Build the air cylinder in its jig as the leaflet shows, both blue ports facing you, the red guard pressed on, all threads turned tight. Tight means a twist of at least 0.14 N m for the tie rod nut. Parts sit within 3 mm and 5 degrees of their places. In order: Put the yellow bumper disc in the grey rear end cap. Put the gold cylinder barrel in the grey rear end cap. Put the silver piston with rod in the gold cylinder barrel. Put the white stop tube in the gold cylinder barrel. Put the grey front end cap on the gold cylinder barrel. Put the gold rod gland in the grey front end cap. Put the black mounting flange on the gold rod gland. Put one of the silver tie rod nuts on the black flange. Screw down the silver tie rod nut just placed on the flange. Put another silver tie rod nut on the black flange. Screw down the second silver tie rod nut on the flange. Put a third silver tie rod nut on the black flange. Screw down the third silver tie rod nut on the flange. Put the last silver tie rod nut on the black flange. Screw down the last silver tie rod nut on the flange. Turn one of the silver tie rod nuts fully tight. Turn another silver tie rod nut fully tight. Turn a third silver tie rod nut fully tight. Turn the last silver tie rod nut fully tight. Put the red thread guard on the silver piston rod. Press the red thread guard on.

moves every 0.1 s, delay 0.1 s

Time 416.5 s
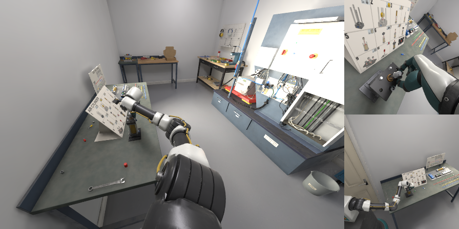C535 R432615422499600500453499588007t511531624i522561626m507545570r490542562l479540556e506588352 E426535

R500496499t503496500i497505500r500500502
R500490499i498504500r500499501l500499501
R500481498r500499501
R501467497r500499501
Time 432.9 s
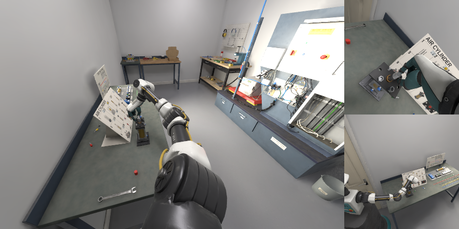C535 R439614408499600500412499453001t511534624i519555626m506545569r490542561l478540556e503577356 E426535

Ri499488496r500500501
Rt504500500i499501500
Rt502498500i499503500
Rt502496499i500505499
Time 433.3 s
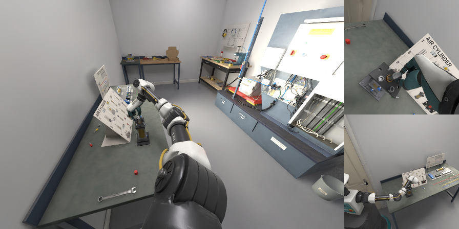C535 R440614408499600500412499453004t515532625i516557626m506545570r490542562l479540556e503577356 E426535

Rt499497499
Rt495498500i505502500
Rt490502500i509498500
Rt489505500i511495500
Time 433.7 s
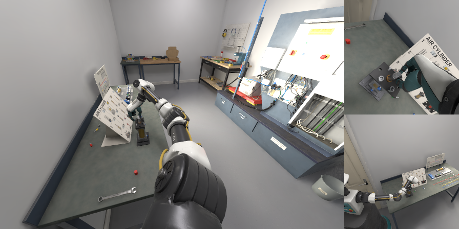C535 R440614408499600500412499453009t513529624i519561626m506545570r490542562l479540557e503577356 E426535

Rt493507500i507494500
Rt500508499i500492499
Rt507511498i495488497
Rt510512498i494487496
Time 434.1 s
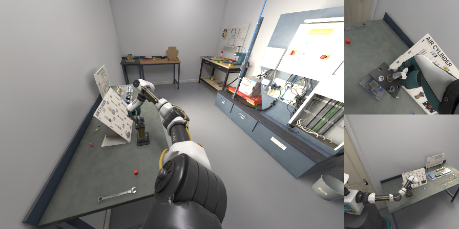C535 R440614408499600500412499453000t505537624i525552625m506545570r490542562l479540557e503577356 E426535

Rt511507499i496492497
hold
Rt510508498i496493497
Rt510509497i496492496
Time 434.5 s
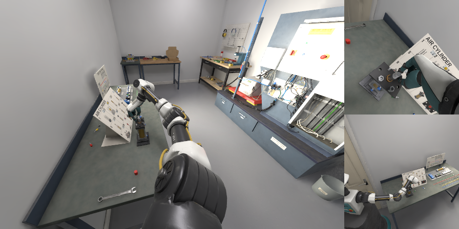C535 R439614408499600500412499453000t508536624i523552626m506545570r490542562l479540557e503577356 E426535

Rt510510497
Rt510511496i497490496
hold
Rt509513496
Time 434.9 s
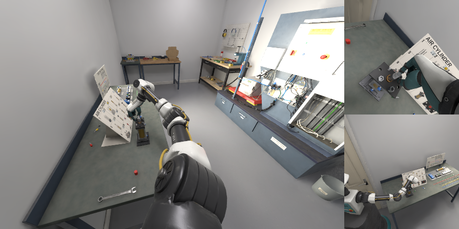C535 R439614408499600500412499453002t512534624i518556626m506545570r490542562l479540557e503577356 E426535

hold
Rt503499500i499501500
Rt502496500i498504500
Rt501495499i499505499
